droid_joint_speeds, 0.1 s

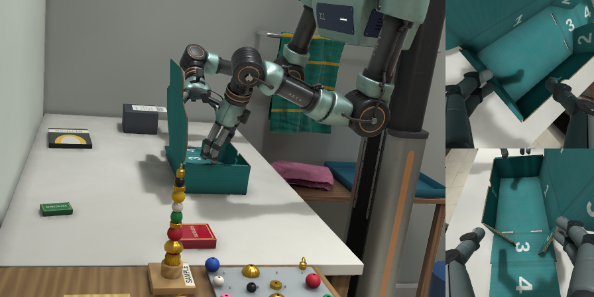R joints 2 15 98 66 -94 9, 428 -139 918, 0 77 -64, 100 0 0, 102, tips 0 -60 145, 12 59 147, -12 59 147. L joints 0 -7 111 19 -106 59, 425 114 910, 8 -41 -91, -61 -74 28, 75, tips 0 46 146, 12 -46 146, -12 -46 146. Torso joints 804. Base. Camera 759 1385 1270, -25 -93 -27, -97 23 11

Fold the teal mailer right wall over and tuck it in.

[0.00, 0.12, -0.02, -0.06, -0.01, -0.02, 0.18, 0.000, 0.000, 0.000, 0.000, 0.000, 0.000, 0.000, 0.000, 0.000, 0.06, -0.05, -0.12, 0.17, 0.00, -1.69, 0.41, 0.000, 0.000, 0.000, 0.000, 0.000, 0.000, 0.000, 0.000, 0.000, 0.000, 0.000, 0.000, 0.00]
